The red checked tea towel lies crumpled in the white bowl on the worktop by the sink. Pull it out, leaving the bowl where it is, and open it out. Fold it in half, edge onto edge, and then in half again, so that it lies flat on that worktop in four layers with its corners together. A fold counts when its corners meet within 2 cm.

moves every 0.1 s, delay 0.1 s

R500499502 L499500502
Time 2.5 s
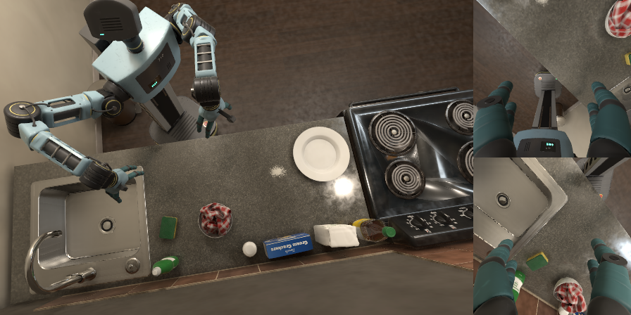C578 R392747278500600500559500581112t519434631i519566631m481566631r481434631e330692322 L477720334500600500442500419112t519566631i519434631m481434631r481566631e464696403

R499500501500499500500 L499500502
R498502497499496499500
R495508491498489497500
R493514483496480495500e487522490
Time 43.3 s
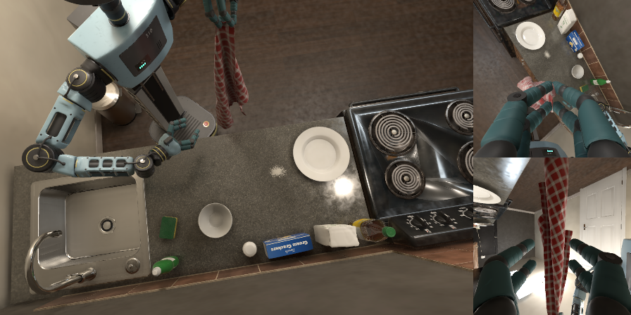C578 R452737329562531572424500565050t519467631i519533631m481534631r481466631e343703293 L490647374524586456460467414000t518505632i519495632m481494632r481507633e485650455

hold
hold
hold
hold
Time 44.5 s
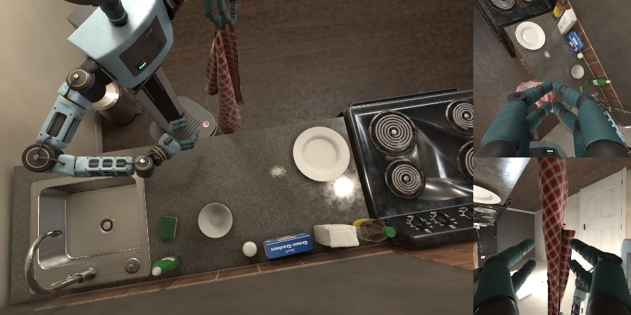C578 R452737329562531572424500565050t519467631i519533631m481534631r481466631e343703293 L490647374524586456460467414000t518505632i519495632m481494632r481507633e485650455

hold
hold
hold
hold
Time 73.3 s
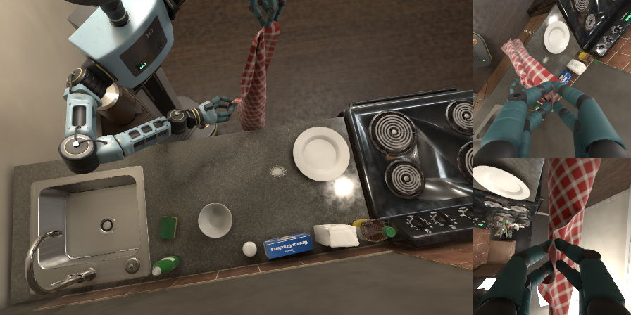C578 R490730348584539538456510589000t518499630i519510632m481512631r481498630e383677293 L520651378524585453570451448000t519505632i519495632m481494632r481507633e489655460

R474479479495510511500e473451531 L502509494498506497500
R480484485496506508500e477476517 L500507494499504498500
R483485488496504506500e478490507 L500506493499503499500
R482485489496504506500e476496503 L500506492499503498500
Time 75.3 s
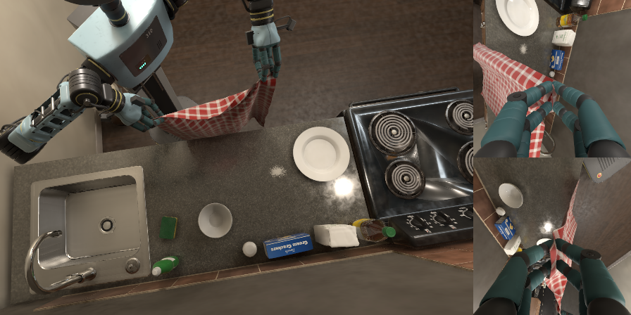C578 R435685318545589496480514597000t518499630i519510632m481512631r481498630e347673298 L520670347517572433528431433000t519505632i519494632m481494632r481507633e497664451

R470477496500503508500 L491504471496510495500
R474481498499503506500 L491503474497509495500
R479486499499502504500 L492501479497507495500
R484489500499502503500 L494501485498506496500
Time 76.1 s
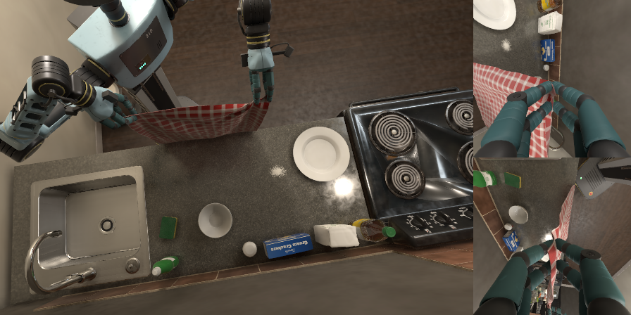C578 R420674316534594494483512598000t518499630i519510632m481512631r481498630e346671299 L516672331512568427511426433000t518505632i519494632m481494632r481507633e497666440

hold
hold
hold
hold
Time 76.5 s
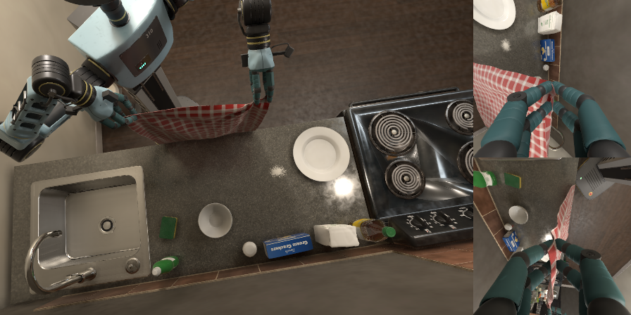C578 R420674316534594494483512598000t518499630i519510632m481512631r481498630e346671299 L516672331512567427511426433000t518505632i519494632m481494632r481507633e497666440

L500499503
hold
hold
hold
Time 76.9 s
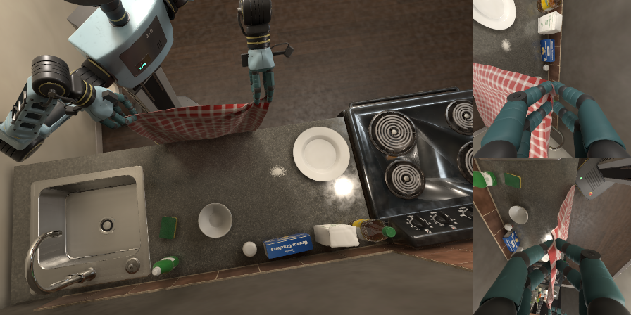C578 R420674316534594494483512598000t518499630i519510632m481512631r481498630e346671299 L516672331512567427511426433000t518505632i519494632m481494632r481507633e497666440

hold
hold
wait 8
R500497501499500499500 L499495502499500500500
R500494501499500498500 L499491501497500500500
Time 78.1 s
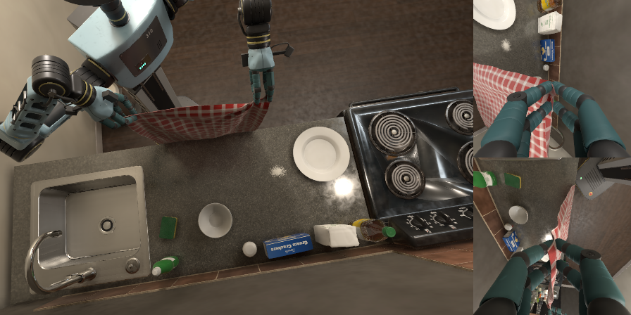C578 R420674316534594494483512598000t518499630i519510632m481512631r481498630e346671299 L516672331512567427511426433000t518505632i519494632m481494632r481507633e497666441

R501490500498500497500 L499484500496500499500
R500487500496500496500 L500479500494500499500
R501485500491499494500 L500477499494500499500
R500484501485499493500 L500477499494500499500
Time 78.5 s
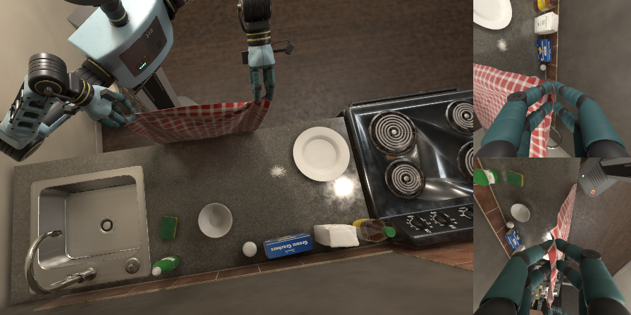C578 R421672315536593492483515598000t518499630i519510632m481512631r481498630e346670300 L516668331512565425510424436000t518505632i519494632m481494632r481507633e497666440

R500485502477498492500 L500480499495500499500
R499485502470498491500 L500482500496500499500e496494498
R499486502466498491500e500498501 L499484500496500499500
R499486502464498490500e502500499 L499485500496500499500
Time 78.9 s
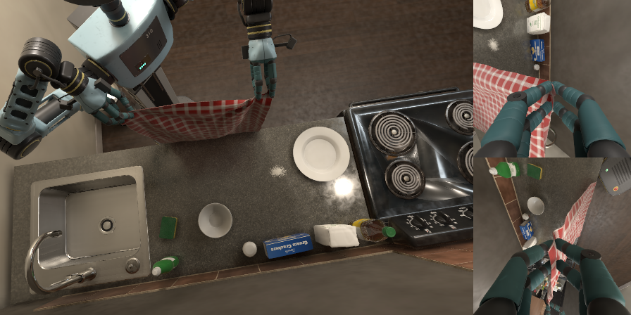C578 R421667314544585473484537591000t518500630i519510632m481512631r481498630e346669301 L516661330513560421510420441000t518505632i519494632m481494632r481507633e496664440

R499487502464498490500 L499486500496500499500
R499487501465498490500 L500486499496500500500
R499489499470499492500 L500488498496500500500
R500493497476499495500 L500491496
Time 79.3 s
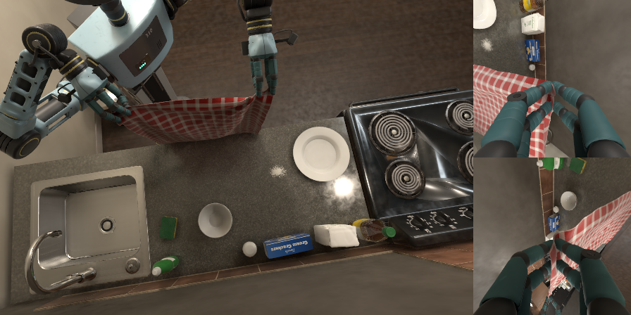C578 R421662314554562443489572568000t518500630i519510632m481512631r481499629e345669301 L516656329513557419509418444000t518505632i519494632m481494632r481507633e495663439

R501499493486501498500m500466478r500529478 L501498492497500499500
R502505489494502501500 L502505488497500499500
R502511485501504503500 L502512485496500499500
R503515483505505504500 L502516484496500499500
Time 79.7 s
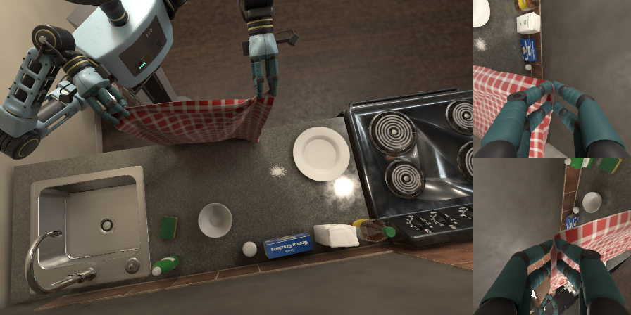C578 R422660311556546432492585551000t518500630i519510632m481513631r481499629e344670300 L517655327514554417509416447000t518505632i519494632m481494632r481507633e494663437

R503517483506505504500 L502518483496500499500
R503518483507505505500 L502518483496500499500
R502519482506505505500 L502520482496500500500
R502520480506506506500 L502520481495500499500
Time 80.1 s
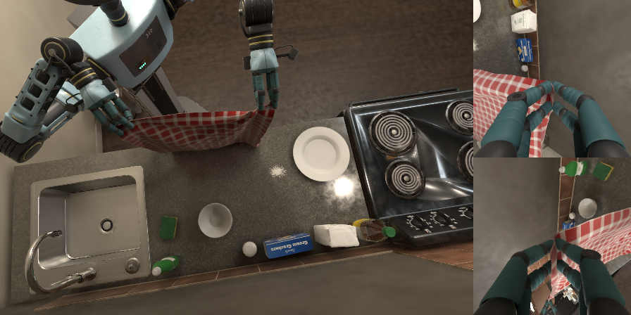C578 R423666305550553432491582557000t518500630i519510632m481512631r481499629e345673299 L518660320514551415508414450000t518505632i519494632m481494632r481507633e496666435

R503520478505507506500 L503522479495500499500
R504521477505507507500 L503522477494500499500
R504521476505507507500e503504497 L504523476494500499500
R504522476505507507500e502503498 L503522476493500499500
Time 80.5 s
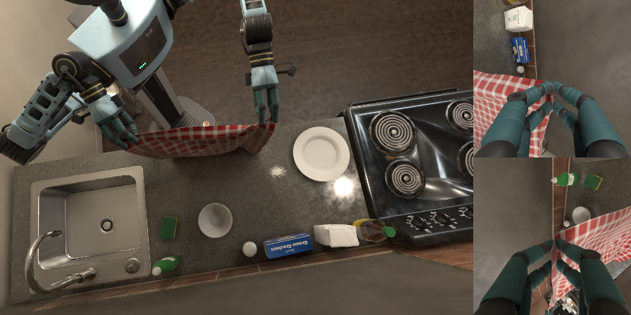C578 R424673297541561432490577563000t518500630i519510632m481512631r481499629e346676297 L519668313514546412507411454000t518505632i519494632m481494632r481507633e497670431

R504521476505507507500e502502498 L503522477494500499500
R503521477505507507500 L503522478494500499500
R503521477504506506500 L503522478494500499500
R504521478502506506500 L503522478493500499500
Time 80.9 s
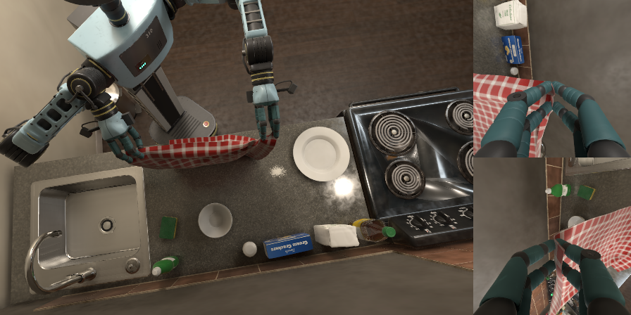C578 R425681288530568433489572568000t518500630i519510632m481512631r481499629e346677296 L520675304515540410506408460000t518504632i519494632m481494633r481507633e497674426

R504522478501505505500 L503523478493500499500
R504521479499504504500 L503522479493500499500
R503521479498504503500 L503522479494500499500
R503521480498504503500 L503522480494499499500
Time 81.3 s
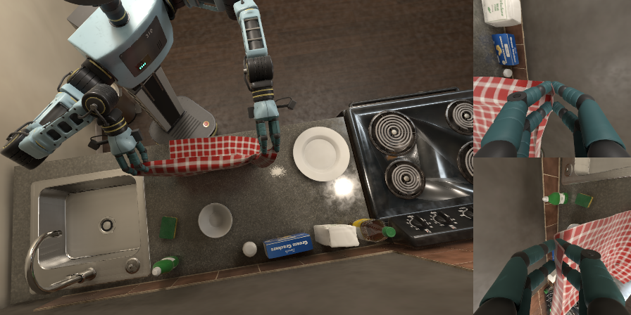C578 R427688280522571433489570571000t518500630i519510632m481512631r481499629e348679295 L522683296515533407505406467000t518504632i519494632m481494633r481507633e496680421

R503521480498504503500 L503522480494499499500
R503521480498503503500 L502522480494499499500
R503518483498503503500 L502519483494500499500
R502514487 L502514487
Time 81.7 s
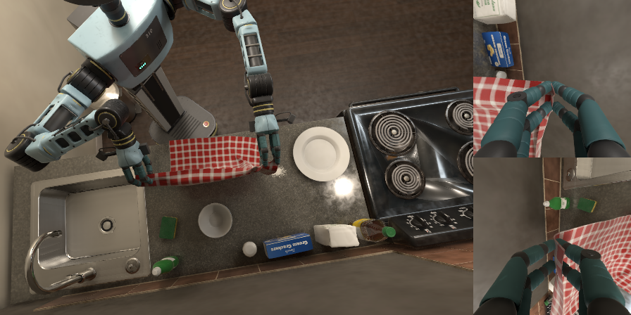C578 R428696273516570431489571570000t518500630i519510632m481512631r481499629e348682294 L523690288515527405504404473000t518504632i519494632m481494633r481507633e494686414

R501508493 L501508494
hold
L499500502499499500500
hold
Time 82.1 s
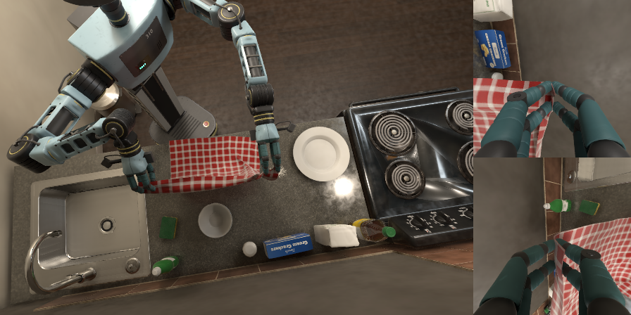C578 R428700268514570430489571569000t518500630i519510632m481512631r481499629e349683293 L524694284515524404504403476000t518504632i519494632m481494633r481507633e492691410

hold
hold
hold
hold
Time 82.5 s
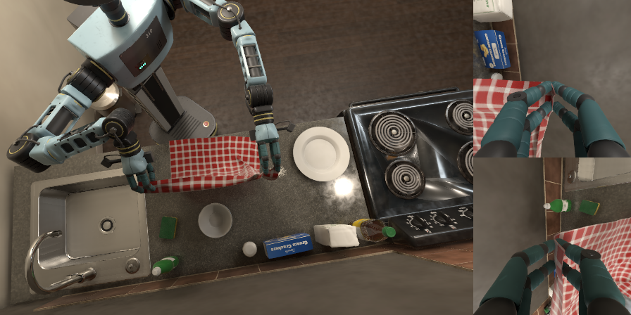C578 R428700269514570430489572569000t518500630i519510632m481512631r481499629e349683293 L524694284516524404504403477000t518504632i519494632m481494633r481507633e492690410

hold
R500498503 L498498504
hold
hold
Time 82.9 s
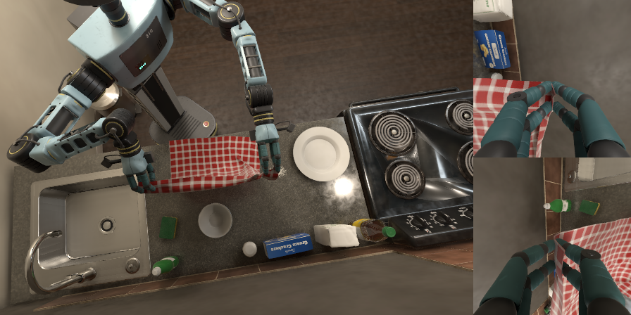C578 R428700269514570430489572569000t518500630i519510632m481512631r481499629e349683293 L524694284516524404504403477000t518504632i519494632m481494633r481507633e492690410

hold
R500499502
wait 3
R501499501 L501499504
R503499500 L502499504
R506499498 L505500504
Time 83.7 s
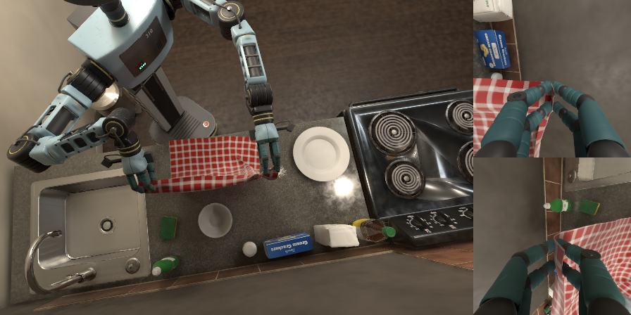C578 R429699269514570430489572569000t518500630i519510632m481512631r481499629e349683293 L524694284516524404504403477000t518504632i519494632m481494633r481507633e492690410

R509499496 L507500504
R509499496 L507499504
R507499497 L505499504
hold
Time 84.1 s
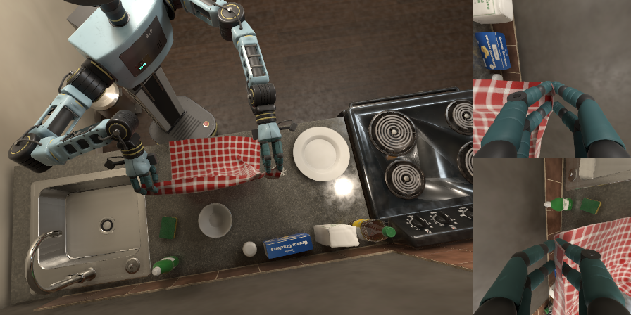C578 R431700267514570430489571569000t518500630i519510632m481512631r481499629e351682293 L526694284516524404504403477000t518504632i519494632m481494633r481507633e492691410

L500499503
hold
hold
R500499502
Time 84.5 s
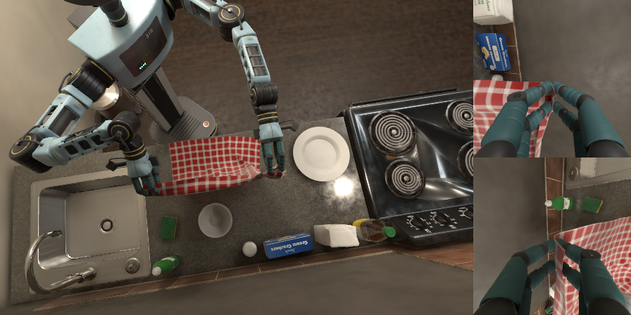C578 R432699266514570430489572569000t518500630i519510632m481512631r481499629e352681293 L527694285516524404504403477000t518504632i519494632m481494633r481507633e492692409

hold
hold
hold
hold
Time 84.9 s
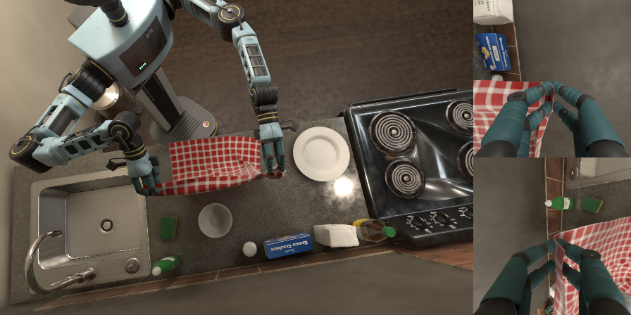C578 R432699266514570430489572569000t518500630i519510632m481512631r481499629e352681293 L527694285516524404504403477000t518504632i519494632m481494633r481507633e492692409

L498496503499500500500
L498492503498500499500
R500498502 L498487503497501499500
L499484503497501499500
R500497502 L499482503496501499500
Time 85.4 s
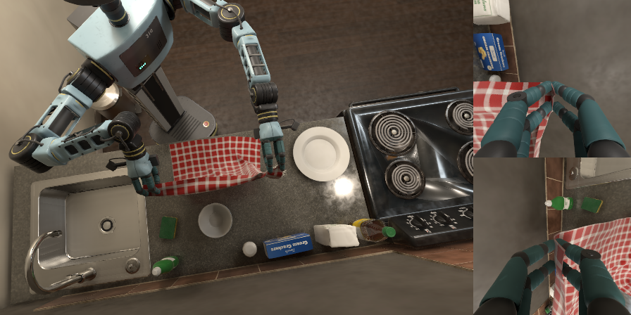C578 R432699266514570430489572569000t518500630i519510632m481512631r481499629e352681293 L527691285516522404503402479000t518504632i519494632m481494633r481507633e492691410

L498481502496500499500
R499497502 L498483502496500500500
L498486503497500500500
L498491503
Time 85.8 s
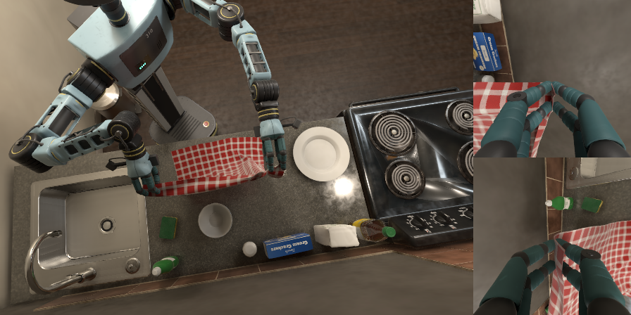C578 R432699266514570430489572569000t518500630i519510632m481512631r481499629e352681293 L527686284516518403503402482000t518504632i519494632m481494633r481507633e492690409

hold
L499498503
hold
hold
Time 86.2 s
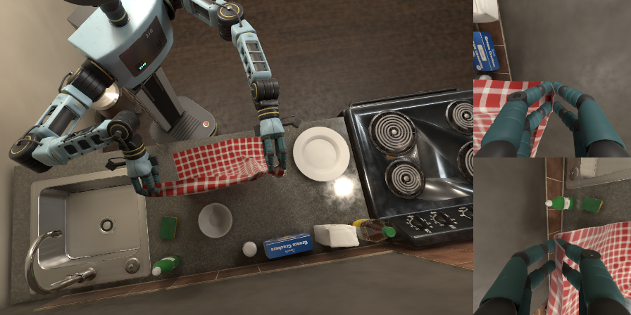C578 R432699266514570430489572569000t518500630i519510632m481512631r481499629e352681293 L526684284515517403503401483000t518504632i519494632m481494633r481507633e491690409

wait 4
R499492508501499500500e501493502 L498493509501499499500
R498483515502498499500 L497486516504498498500
R496471525504497498500 L496476527507497497500
R495462533505496497500 L494469536510496496500
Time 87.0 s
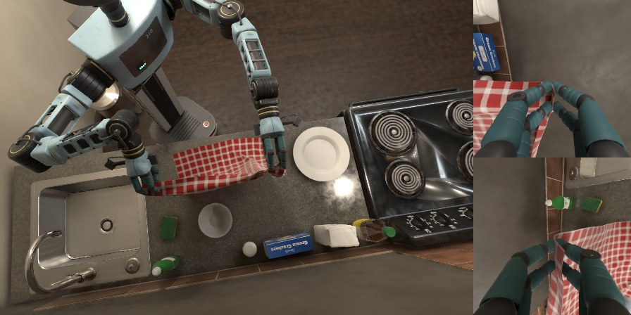C578 R432697268515571431489571570000t518500630i519510632m481512631r481499629e352680294 L526683286516518403502402482000t518504632i519494632m481494633r481507633e493688411

R494457537506495497500 L494465541511495495500
R494455539507494497500 L494463542512494495500
R494455538507494497500 L494464541512494495500
R494455538508494496500e505478510 L494463540512494495500
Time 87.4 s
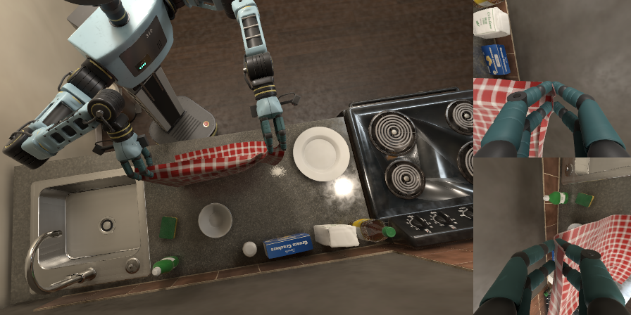C578 R431684279521574436487567573000t518500630i519510632m481512631r481499629e352675295 L525672297523528407498404470000t518505632i519494632m481494633r481507633e495675422

R494455540508493496500 L495463541512495495500e492470521
R494454543510492495500 L495462543512495496500
R494454546511491495500 L494461546512495497500
R494454549513490494500 L494460549511494498500
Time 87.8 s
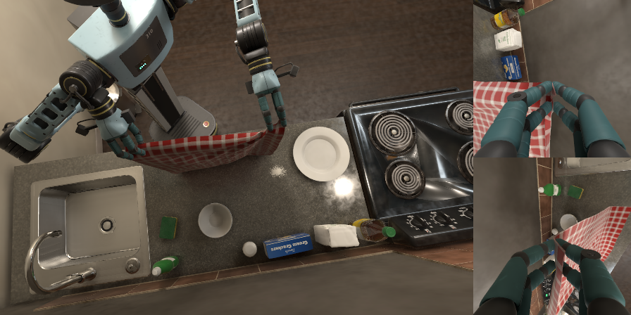C578 R429669291529578445484560578000t518500630i519510632m481512631r481499629e353668299 L524661310531539413496409458000t518505632i519494632m481494632r481507633e493665430

R494455550514489494500 L494460549511494499500
R495456550514489494500 L495461550511494500500
R495462550512490495500e507479515 L495467549511495500500
R495470549510492496500e505480516 L495474549510496500500
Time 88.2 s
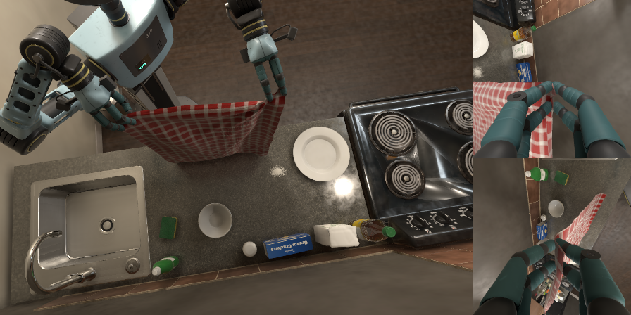C578 R427654308540583461478549584000t518500630i519510632m481512631r481499629e356660303 L522648326537549421498415447000t518505632i519494632m481494632r481507633e489657437

R494481550508494498500e503482515 L494483550508497501500
R494489550506496500500e504484514 L494490550507498501500
R495495550505498501500e505484513 L494495550506498502500
R495497550504499501500e506485514 L495498550506499502500
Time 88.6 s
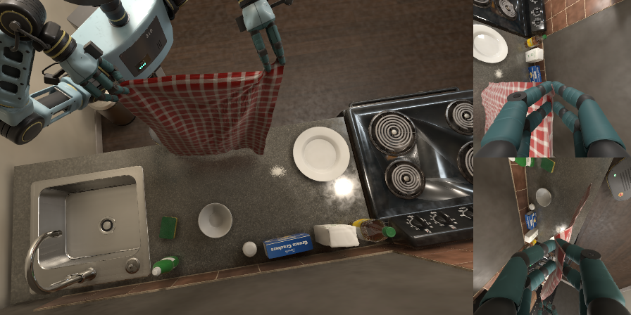C578 R425646324545585473473542587000t518500630i519510632m481512631r481499629e357654308 L520641342540556427500421439000t518505632i519494632m481494632r481507633e488653445

R495498549504499502500e506485515 L494499549507499502500
R494498548503498502500 L494498548507499502500
R495498541503498502500 L495498541506499502500
R495499532 L495498532
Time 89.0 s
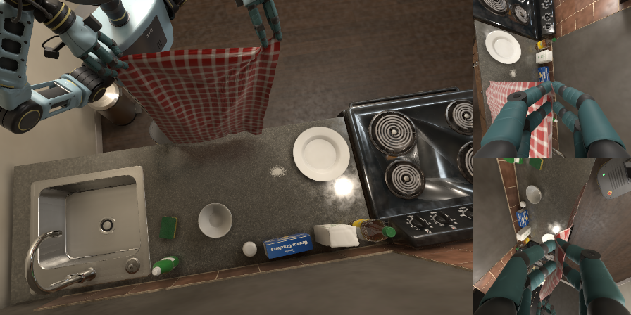C578 R424646340544587477471538588000t518500630i519510632m481512631r481499629e359649313 L518641358540561432503425434000t518505632i519494632m481494632r481507633e488653456

R497500519 L497499520503500501500
hold
R498500502501500500500
hold
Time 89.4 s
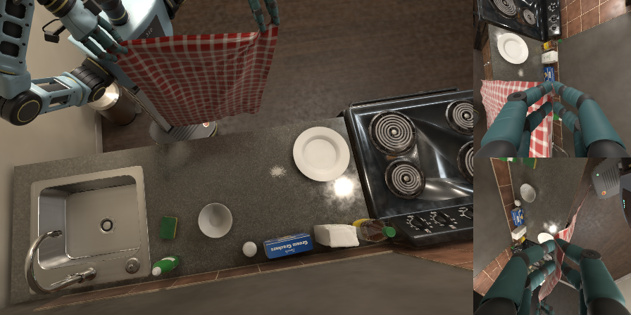C578 R423645349543588479470536588000t518500630i519510632m481512631r481499629e361646316 L517640367540564434505427432000t518505632i519494632m481494632r481507633e488654461

hold
R498499501
hold
hold
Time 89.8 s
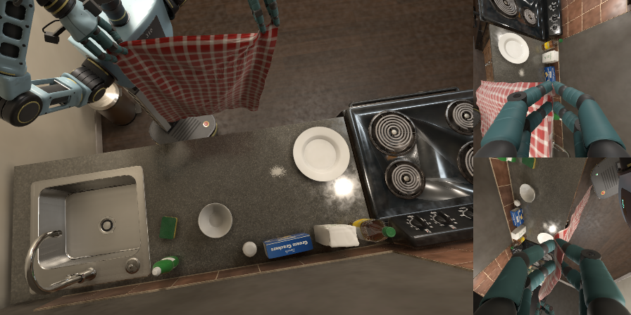C578 R423645348543588479470536589000t518500630i519510632m481512631r481499629e361646316 L517641367539565435505428431000t518505632i519494632m481494632r481507633e488654461

hold
hold
hold
hold
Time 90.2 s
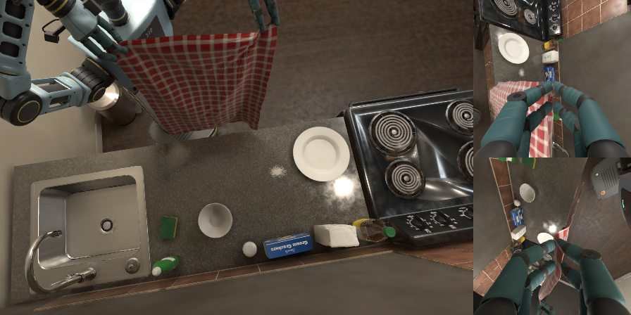C578 R423645349543588479470536589000t518500630i519510632m481512631r481499629e361646316 L517641367539565435505428431000t518505632i519494632m481494632r481507633e488654461

hold
hold
hold
hold
